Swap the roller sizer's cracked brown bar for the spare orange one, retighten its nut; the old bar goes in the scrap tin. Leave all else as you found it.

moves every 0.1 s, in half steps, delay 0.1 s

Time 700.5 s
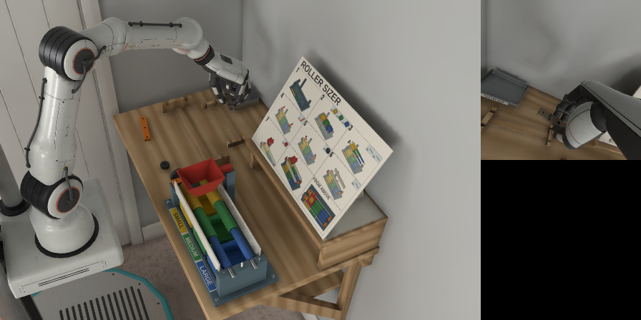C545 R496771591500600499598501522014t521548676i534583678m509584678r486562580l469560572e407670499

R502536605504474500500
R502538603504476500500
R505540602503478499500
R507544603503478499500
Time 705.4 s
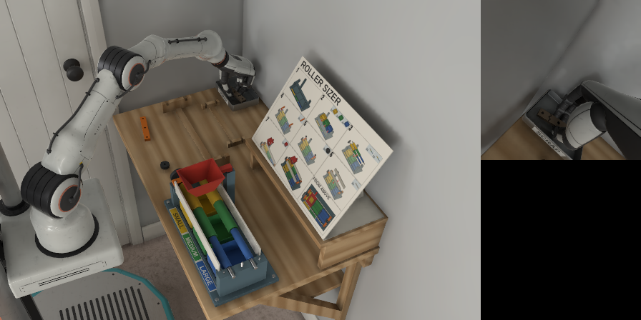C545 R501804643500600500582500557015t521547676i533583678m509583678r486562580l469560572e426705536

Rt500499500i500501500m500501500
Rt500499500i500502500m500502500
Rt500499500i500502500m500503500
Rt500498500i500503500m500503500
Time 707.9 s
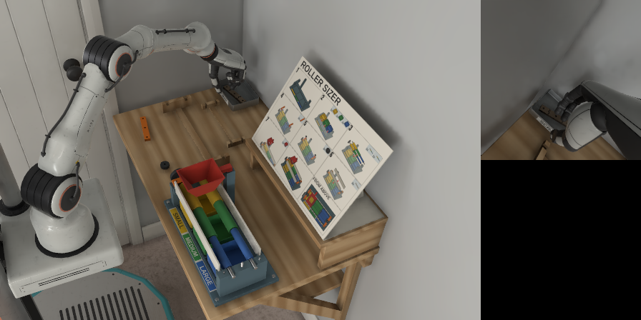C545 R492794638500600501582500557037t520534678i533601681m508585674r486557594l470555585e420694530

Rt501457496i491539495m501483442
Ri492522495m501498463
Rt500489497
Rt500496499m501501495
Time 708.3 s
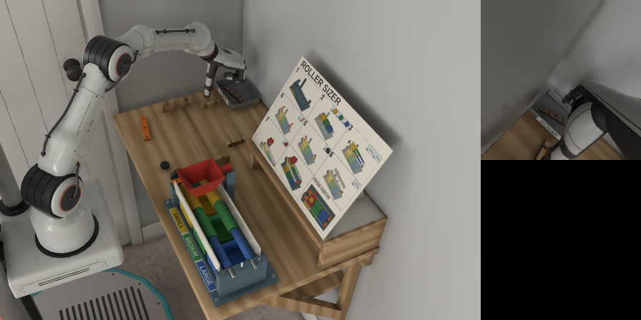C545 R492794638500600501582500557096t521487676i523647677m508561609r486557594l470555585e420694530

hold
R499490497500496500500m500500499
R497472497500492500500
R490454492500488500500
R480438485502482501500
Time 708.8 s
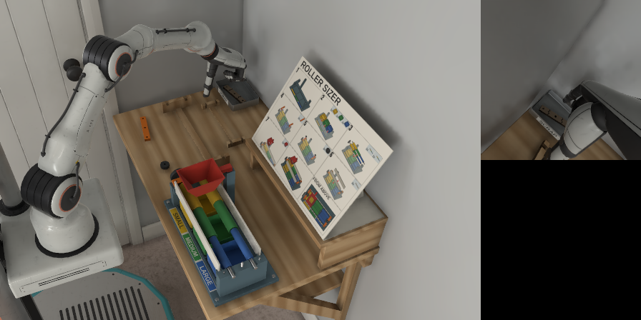C545 R492792638500600500580500560100t521484675i522648676m509562606r486557594l470555585e420693529

R465436475502474501500
R445444462501468503500
R430460455501466503500
R425476451501464503500
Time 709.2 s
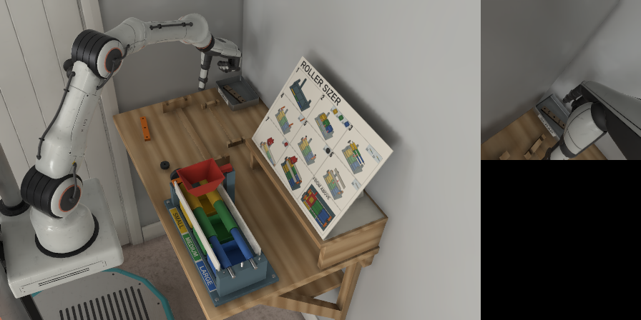C545 R484780633500600501568499573100t521484675i522648676m509562606r486557594l470555585e415683520

R425490451500464504500
R429502451500464504500
R431508454502464505500
R431512454501464507500
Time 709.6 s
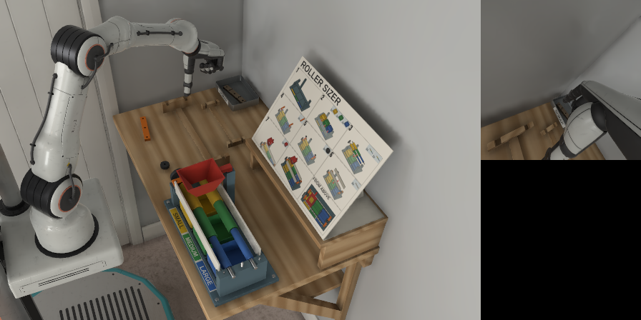C545 R469777623499600502546499589100t521484675i522648676m509562606r486557594l470555585e409674508

R430516455500464506500
R430520455500464504500
R428524455500464504500
R429528453500464506500
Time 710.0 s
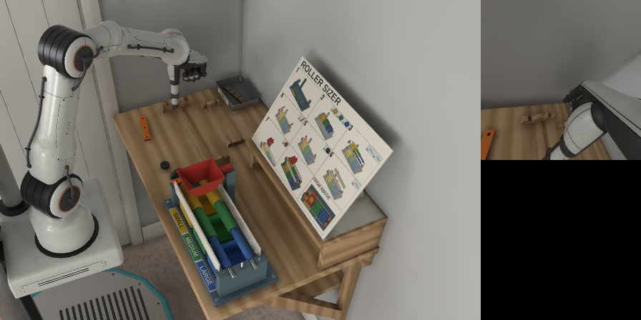C545 R454781614497600502521499598100t521484675i522648676m509562606r486557594l470555585e405670501

R429532453500464506500
R427536452500462506500
R428540455500466504500
R435540458500470504500
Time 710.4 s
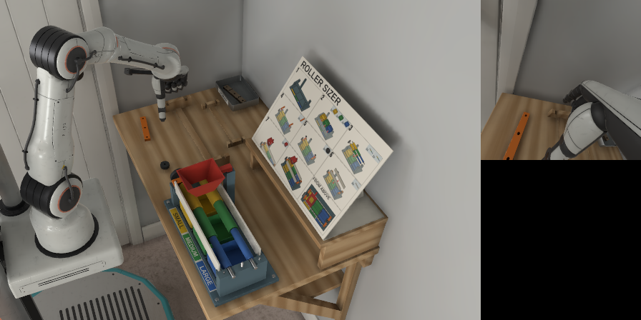C545 R438788604495600501494499600100t521484675i522648676m509562606r486557594l470555585e403668497

R444538463498476504500
R458534471498482504500
R469530481498490504500
R481522488
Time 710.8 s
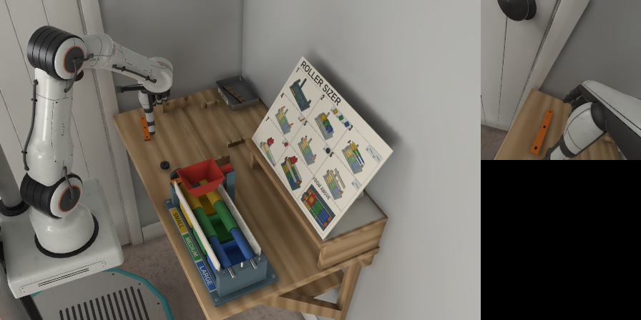C545 R427796597494600500476499597100t521484675i522648676m509562606r486557594l470555585e402668497

R490516492499498502500
hold
hold
hold
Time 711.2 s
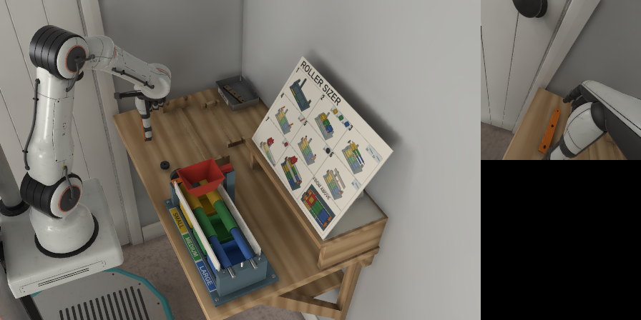C545 R424800596493600499474499597100t521484675i522648676m509562606r486557594l470555585e403668498

R499500497
R498504495
R498506495
R499508493
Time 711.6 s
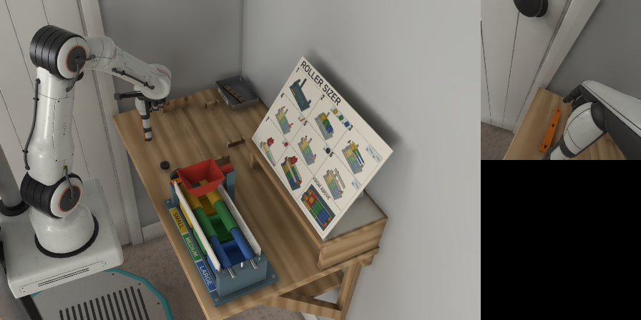C545 R424800595493600499474499597100t521484675i522648676m509562606r486557594l470555585e403668498

R499508493
R498508495
R497508497
R498508499
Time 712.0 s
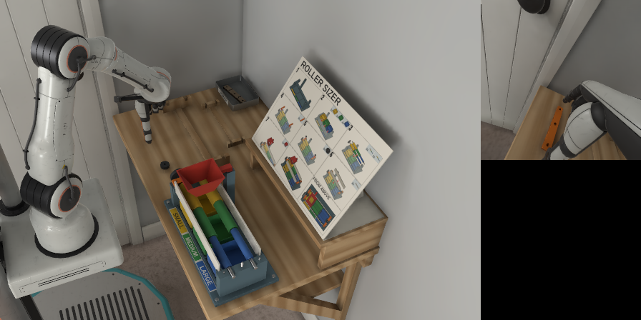C545 R424802594493600499474499597100t521484675i522648676m509562606r486557594l470555585e403669499

R498506499
R499506497
R499508497
R501508498
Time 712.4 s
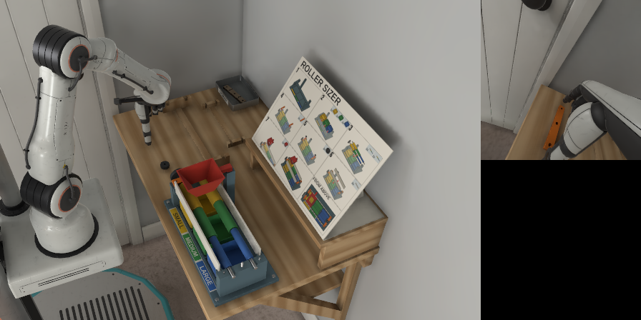C545 R423804594493600499474499597100t521484675i522648676m509562606r486557594l470555585e404669500

R501508498
R499506497
R499508497
R498508499
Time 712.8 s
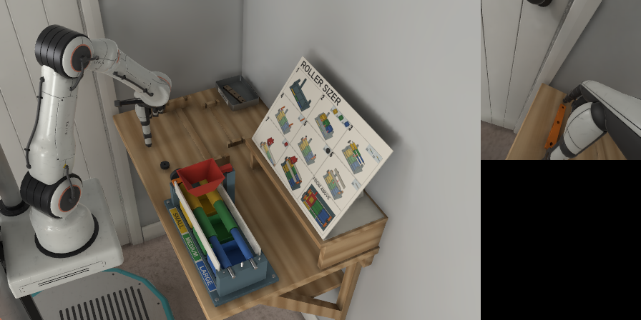C545 R423806594493600499474499597100t521484675i522648676m509562606r486557594l470555585e404670501

R498508499
R499498497i499500500
Rt500502501
hold
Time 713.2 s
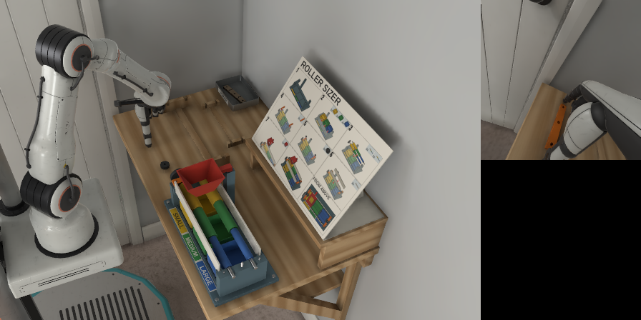C545 R423806595493600499474499597100t521483675i522649676m509562606r486557594l470555585e404670502

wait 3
Rt500507502i500496502
Rt500512502i500490502
Rt500514502i500490502
Rt500513501i500487501
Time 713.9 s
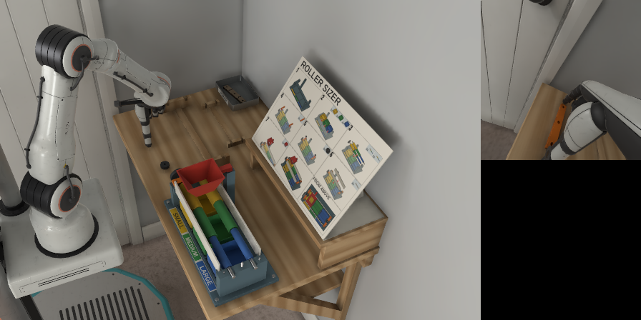C545 R423806594493600499474499597095t521487676i521644677m509562606r486557594l470555585e404670502

Ri500488500
Ri500495500
Rt500496500i500500501m500500499
Rt501502501i500498501m500500497r500501498l500501498
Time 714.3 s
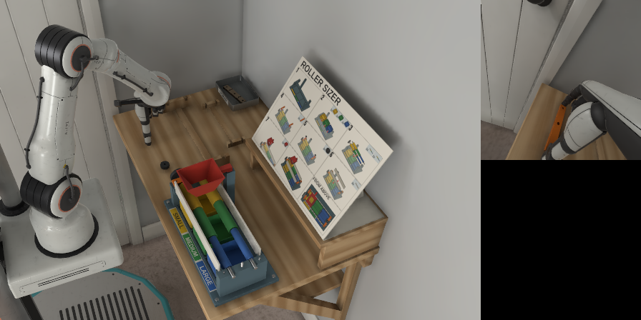C545 R423806594493600499474499597082t521494677i521633678m509562606r486557594l470555585e404670501

R501502498t501506502i501493501m500499495r500500496l501500496
R500500496t501509502i501489501m500500495r500500496l501501496
Rm500500495r500500496l501501496
Rt500508501m500500496r500500496l501501496
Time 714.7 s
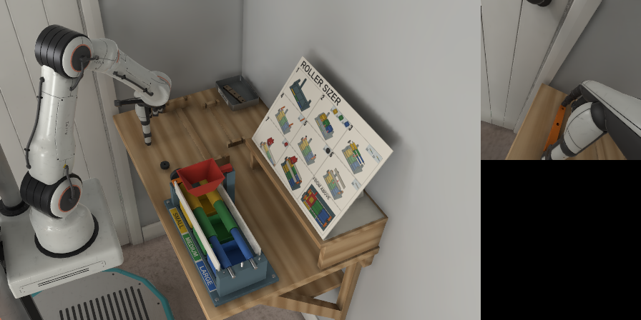C545 R423806595493600499474499597081t521494678i522632679m509562601r486557590l470556581e404670501

Ri500492501m501500496r500500496
Rm501500496r499501496l500501497
Rm500500496r499501496l500501497
R501498498m500500496r500501496l500501497
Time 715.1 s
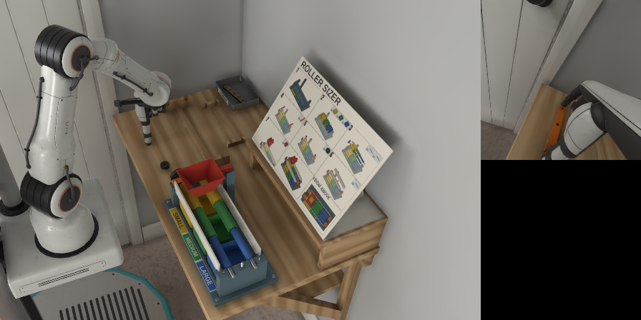C545 R423806594493600499474499597081t521494677i521632679m509562595r486557585l470557577e404670501

R501496498m500501496r500501497l500501497
R501494498502502501500
R501488498m500502498r499502498l500501498
R501484498
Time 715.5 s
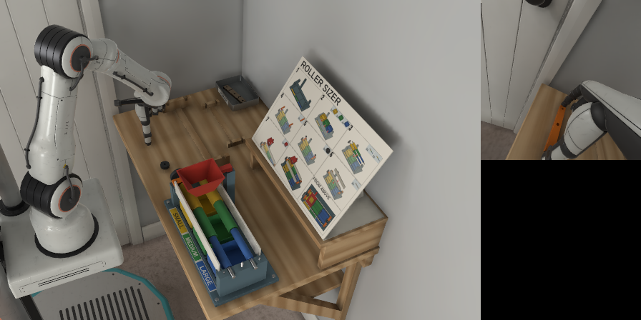C545 R423805594493600500474499597081t521494677i521631679m509563590r486558581l469559573e404670501

R500482500
R501480498r500502499
R501478498
R501480498
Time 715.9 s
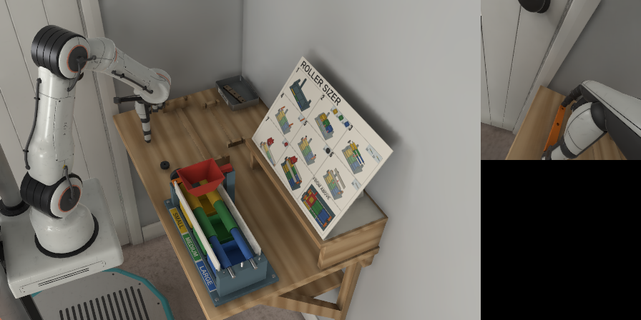C545 R423802594493600500475498597082t521494677i521631679m509564589r486560580l469559572e403669499

hold
hold
hold
R501498498
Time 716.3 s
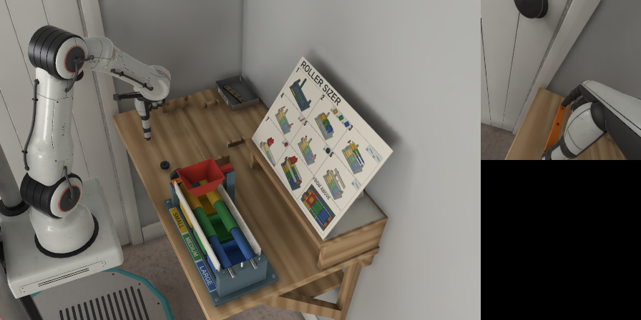C545 R424800595493600500475498597082t521494677i521631679m509564589r486561579l469559572e402668497

R501496498
R502484496500502500500
R504466495500506500500
R511446489500508500500
R519432480498510499500
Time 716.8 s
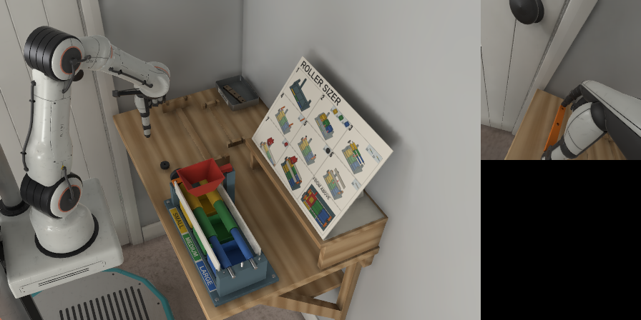C545 R424795594493600500478498597082t521494677i521631679m509564589r486561579l469559572e401667495

R531422467498514499500t501508502
R543420455500516500500
R552426444501518498500
R557434435498520499500
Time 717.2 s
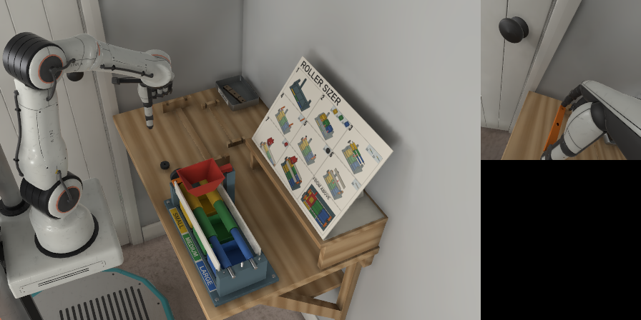C545 R432779587493600502488497599082t522494678i521631679m509564589r486561579l469559572e395664483

R561442428496520498500
R564448425496520498500
R564454420498522499500
R563460418498522499500
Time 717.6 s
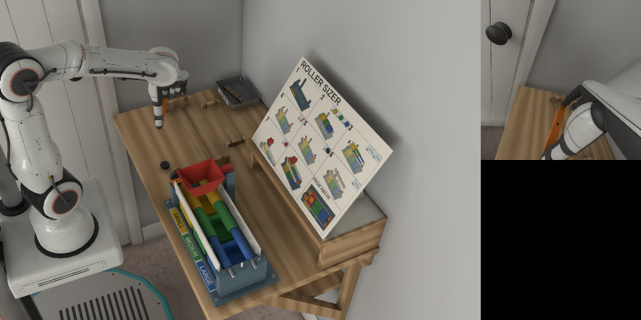C545 R445766572494600503504497600082t522494678i521631679m509564589r486561579l469559572e387662471

R561466417496522498500
R562470415496524498500
R562472413496524498500
R561476411496524498500
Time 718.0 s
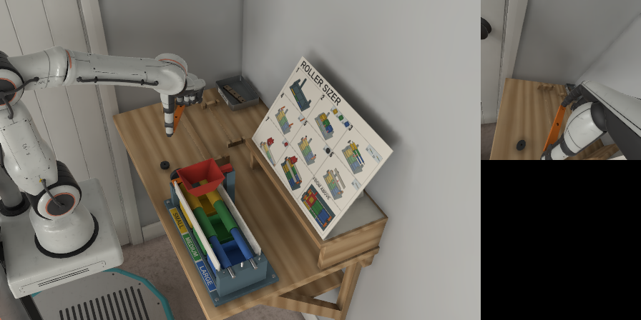C545 R458759554495600504521497598082t522494678i521631679m509564589r486561579l469559572e378663465

R559478410496524498500
R556482407496524498500
R555484406496524498500
R553486405496524500500
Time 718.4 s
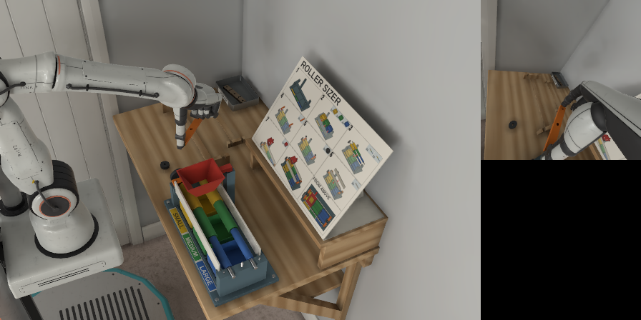C545 R471755535497600505539497592082t522494678i521631679m509564589r486561579l469559572e372664465

R551488404496524500500
R550492402496524498500
R549494399494524498500
R546496400496524498500
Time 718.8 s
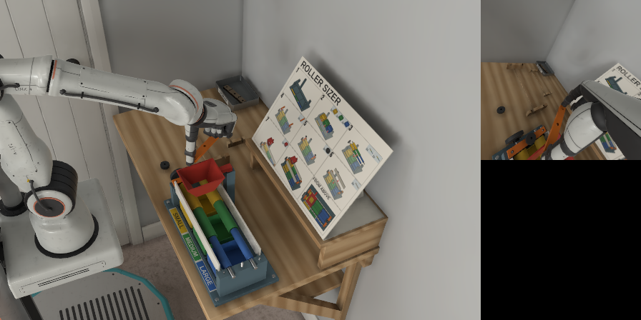C545 R482752514498600504555498584082t522494678i521631679m509564589r486561579l469559572e371664468

R544500399496524498500
R542502399496524498500
R541504398496524500500
R537508396496522500500
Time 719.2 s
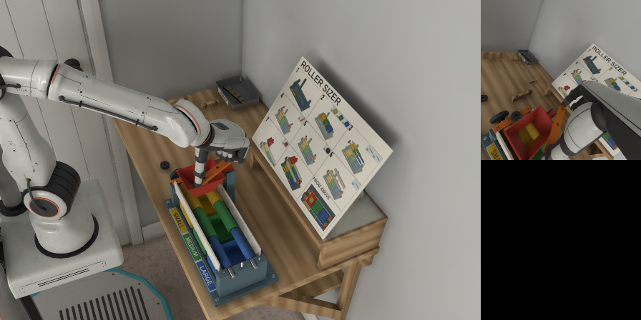C545 R491752493499600504569498573082t522494678i521631679m509564589r486561579l469559572e373663471

R535512395496522498500
R532514397496522498500
R531518396496522498500
R531524396494520498500
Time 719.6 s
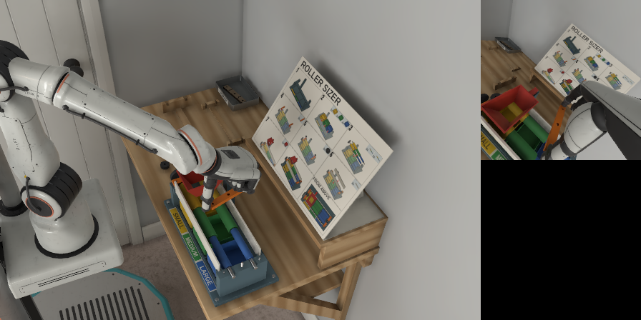C545 R499755471499600504580498560082t522494678i521631679m509564589r486561579l469559572e380663472

R527530399496520500500
R525538400496518500500
R522544412496516498500
R517548429496514498500t499508501
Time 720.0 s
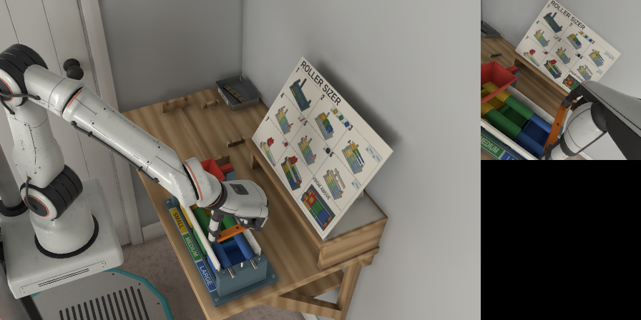C545 R504761449500600503587499549082t522494678i521631679m509564589r486561579l469559572e390662469

R510548450496512498500
R507544468496508498500
R504536484
R500528494498502499500
